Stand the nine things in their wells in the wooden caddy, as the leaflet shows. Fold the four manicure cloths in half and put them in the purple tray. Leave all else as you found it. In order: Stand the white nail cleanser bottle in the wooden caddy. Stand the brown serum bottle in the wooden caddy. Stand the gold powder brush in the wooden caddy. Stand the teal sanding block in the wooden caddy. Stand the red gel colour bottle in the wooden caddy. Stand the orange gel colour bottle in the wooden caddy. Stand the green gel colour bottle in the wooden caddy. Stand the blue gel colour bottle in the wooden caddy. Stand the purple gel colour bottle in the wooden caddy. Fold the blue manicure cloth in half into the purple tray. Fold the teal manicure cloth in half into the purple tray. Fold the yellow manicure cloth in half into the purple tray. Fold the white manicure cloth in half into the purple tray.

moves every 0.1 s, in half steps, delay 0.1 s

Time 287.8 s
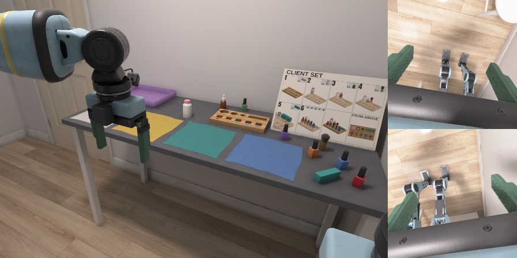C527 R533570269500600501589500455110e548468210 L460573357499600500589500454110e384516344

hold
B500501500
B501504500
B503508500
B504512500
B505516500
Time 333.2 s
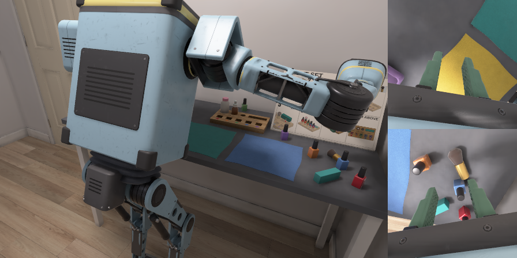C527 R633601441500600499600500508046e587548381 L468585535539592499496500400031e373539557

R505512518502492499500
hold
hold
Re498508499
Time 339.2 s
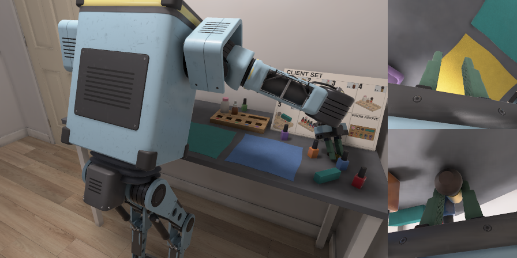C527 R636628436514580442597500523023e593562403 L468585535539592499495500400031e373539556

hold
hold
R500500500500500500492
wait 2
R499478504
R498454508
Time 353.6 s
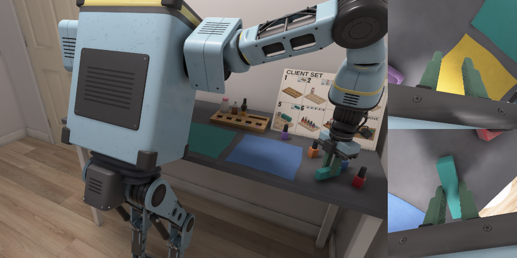C527 R613621409500600500533500406019e580503379 L468585535539592499495500400031e372540556

R496420530500504500500
R491434549499508502500
R487460569499514502500
R487482584500518500500
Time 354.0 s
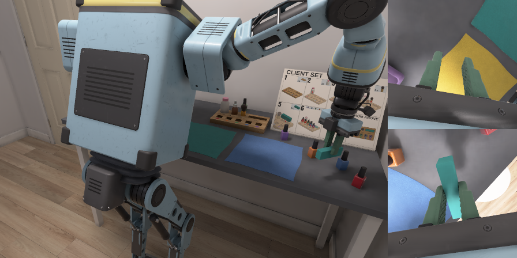C527 R612604415500600500530500405020e573494378 L468585535539592499495500400031e372540556

R485494591500518500500
R485498591500518500500
R485498591500518500500
R488498590500516500500
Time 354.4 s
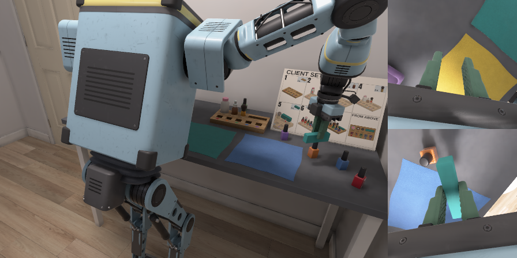C527 R608601437500600500515500401020e581497387 L468585535539592499496500400031e372540556

R488498590500516500500
R486500589502518501500
R487500577502516501500e535568518
R490498566500512500500e532580513
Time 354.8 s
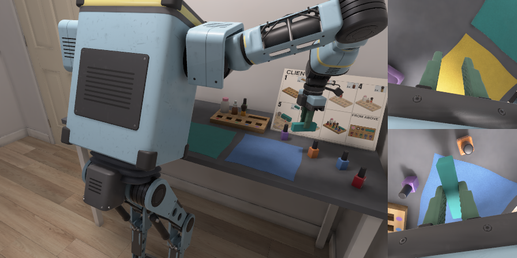C527 R606601455500600500504500400020e588505392 L468585535539592499496500400031e372540556

R490498559501510498500e527580514
R491500549501510498500e520562516
R491500541500510500500e514516531
R489500539500510500500e510476546
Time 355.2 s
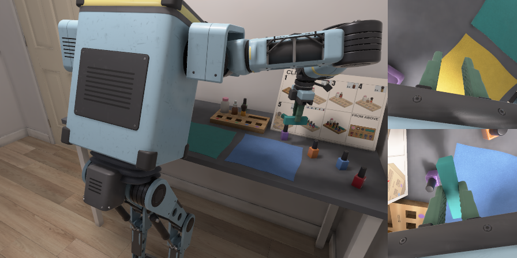C527 R603601468500600500494500400020e594521397 L468585535539592499495500400031e372540556

R489502540502508501500e507464550
R485504546502510501500
R475506562500514500500
R465510575500518500500
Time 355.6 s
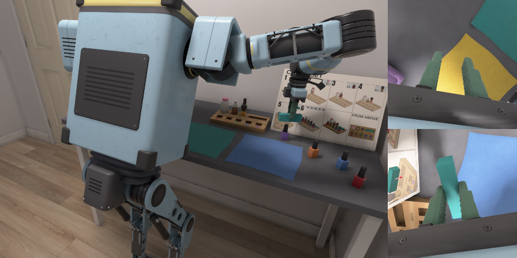C527 R601601476500600500487500401020e595514406 L468585535539592499495500400031e372540556

R461514583502520501500
R459514582502522501500
R457514580500522500500
R457514580500520500500
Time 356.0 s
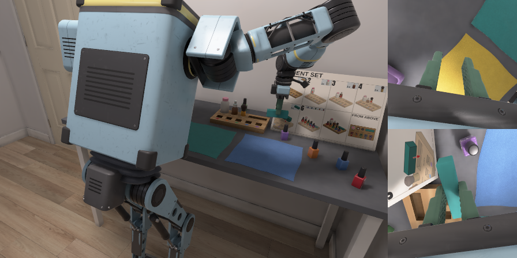C527 R591605496500600499471499404020e594506435 L468585535539592499496500400031e373540556

R459516580502520499500
R464522579502518499500e491532572
R473538576502514501500e494550567
R487550563500510500500e492554558 Le500498500
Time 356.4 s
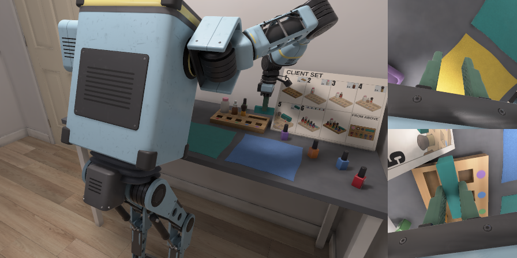C527 R582609514500600500457500410020e590512453 L468585535539592499496500400031e372539556

R496544545e495548540
R501532525e499534520
R503516511e500516506
R501504502502500501500e499502502
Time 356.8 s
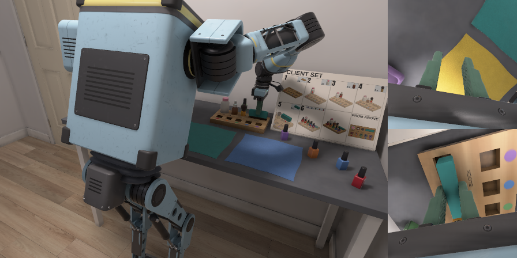C527 R581617522500600499454499411020e590519459 L468585535539592499495500400031e372539556

hold
hold
hold
R502502501
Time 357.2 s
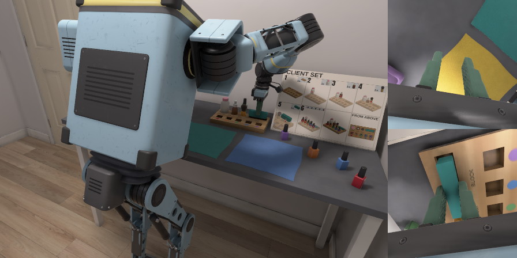C527 R581618522500600500454500411020e590519459 L468585535539592498495500400031e372539556

R501504502500498500500
R501508502
R499510502
R499510502
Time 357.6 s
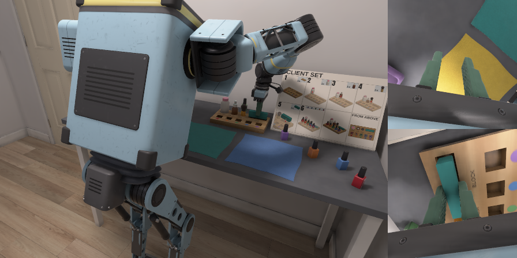C527 R581619523500600500455500411020e589520460 L468585535539592499495500400031e372539556

R502510501
R502512501
R500512500
R498512499
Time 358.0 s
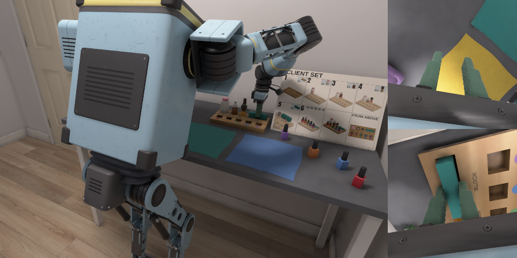C527 R581622523500600500455500411020e589522461 L468585535539592499495500400031e372539556

R500510500
R500508500
R500504500
R500502500
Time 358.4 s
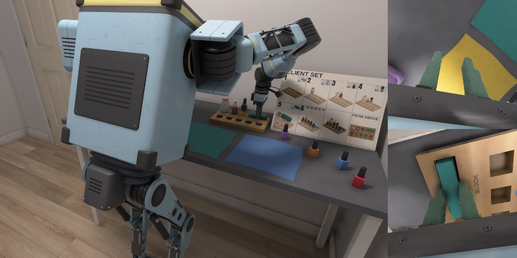C527 R581624523500600500455500411020e589522461 L468585535539592499495500400031e372539556

hold
hold
R500502500500500500520
hold
hold
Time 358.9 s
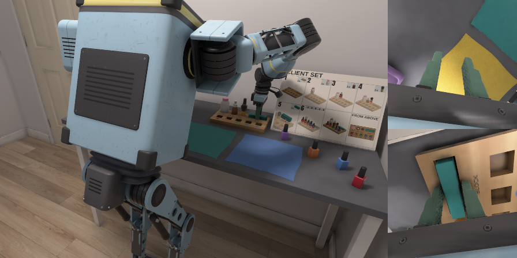C527 R581624523500600500455500411036e589523461 L468585535539592498495500400031e372539556

R500500500
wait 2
R499480496500500500506
R498454493
R499430489
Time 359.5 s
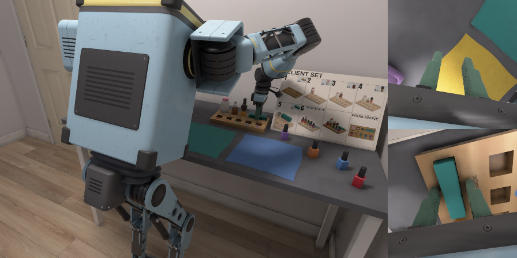C527 R581621522500600500455500411046e590520459 L468585535539592498495500400031e372539556

R501420482498498499500
R508422465498494499500
R516434448499488498500
R525458432501482498500
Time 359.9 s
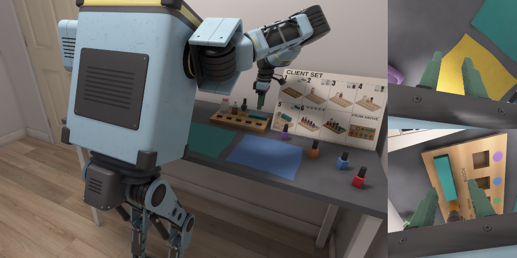C527 R582606518500600500457500410046e591512452 L468585535539592498495500400031e372539556

R532480422499480498500
R535492418499478498500e521514408
R537496417499476498500
R537500417499476498500
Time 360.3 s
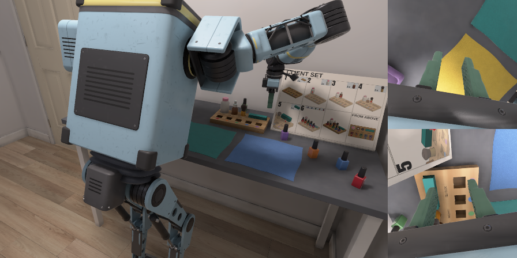C527 R588600502503600500471501404046e595511433 L468585535539592498495500400031e372539556

R535500416499476496500
R535498416499478496500
R537498417499478496500
R537498419499476496500
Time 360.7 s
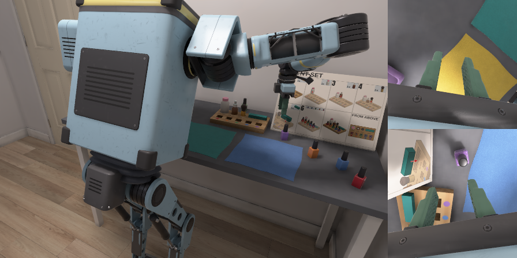C527 R598599481505600501491502400046e597523404 L468585535539592498495500400031e372539556

R537500419499476496500
R537500419499476496500
R539500419497478495500e451624428
R539502417497480495500e448588440
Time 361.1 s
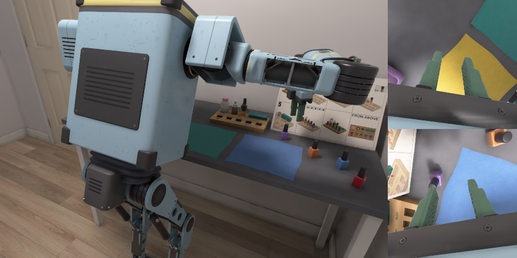C527 R605599463508600503509502400046e588551384 L468585535539592498495500400031e372539556

R538504415497480495500
R537506413499482496500
R537510413499484496500
R536514414499486498500
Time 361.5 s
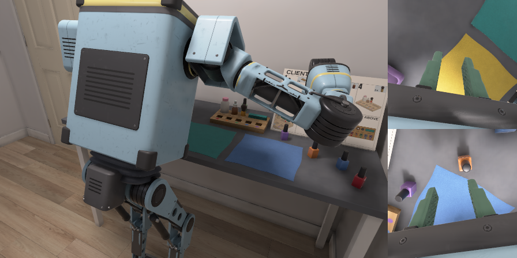C527 R613601444510599504524501403046e576565372 L468585535539592498495500400031e372539556

R535514416499486498500
R534516416499488496500
R534516416499488496500
R534516416499486498500
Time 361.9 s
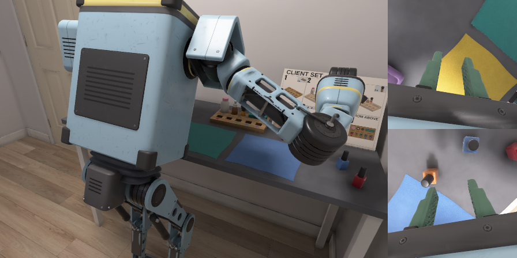C527 R620604428511599505533501406046e568569366 L468585535539592498495500400031e372539556

R534516416499486498500
R534516416501488496500
R531514419501488496500
R524512436501490498500
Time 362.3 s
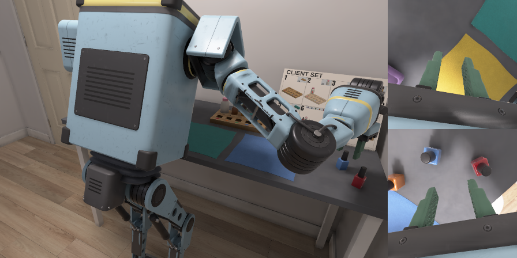C527 R628608407513599507543501410046e558571360 L468585535539592498495500400031e372539556

R516508457498492499500
R508504479
R504502495
hold
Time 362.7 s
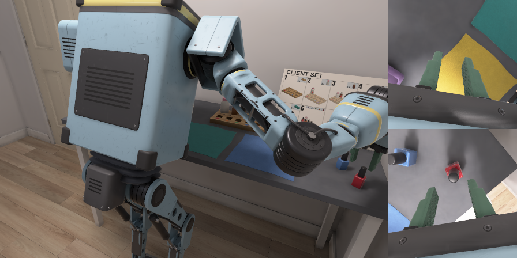C527 R630609399513599507548500412046e557570359 L468585535539592498495500400031e372539556

hold
R502510501504494495500
R506522502507488489500
R510534501510482488500
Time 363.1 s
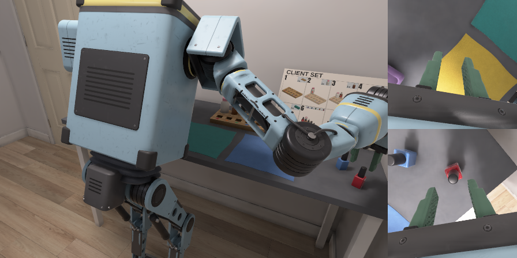C527 R631610399514599508549500413046e556571359 L468585535539592499495500400031e372539556

R512542501510480486500e476516496
R512546503508484488500
R509544505505490491500
R507534504504494495500
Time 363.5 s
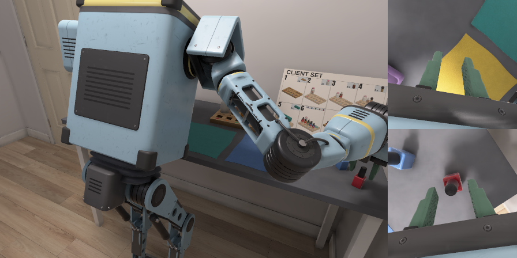C527 R633619399521596517560500420046e552574358 L468585535539592498495500400031e372539556

R504526501
hold
R500504500
hold
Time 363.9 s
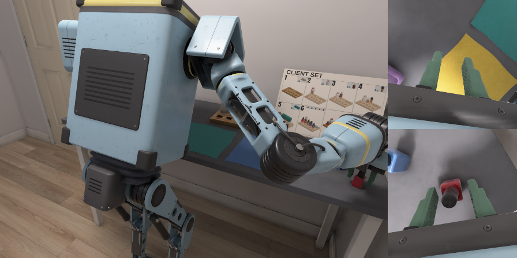C527 R634625400523596519562500422046e551577359 L468585535539592499495500400031e372539556

hold
R500500500500500500493
hold
R500500500500500500493
R500498500500500500493
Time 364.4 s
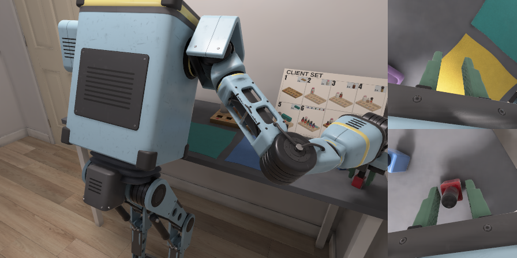C527 R634625400523596519562500422038e551577359 L468585535539592499495500400031e372539556

hold
R500500500500500500493
hold
R500500500500500500493
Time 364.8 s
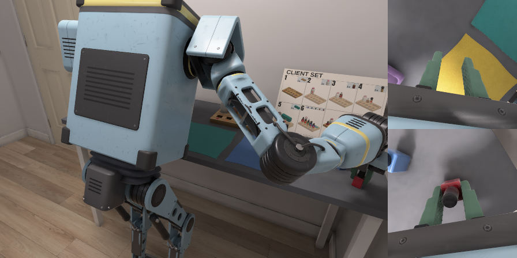C527 R634625400523595519562500422027e551577359 L468585535539592498495500400031e372539556

hold
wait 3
R499480502
R497456503
R496430507
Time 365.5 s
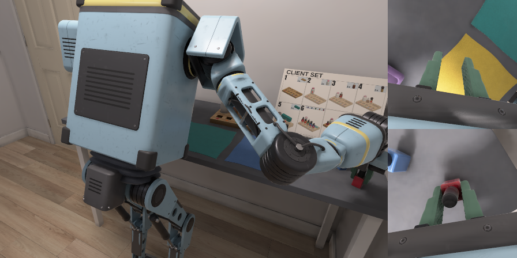C527 R634621400523595519562500422026e551575359 L468585535539592498495500400031e372539556

R495416511
R489418524
R483428541499498502500
R475452562499494502500
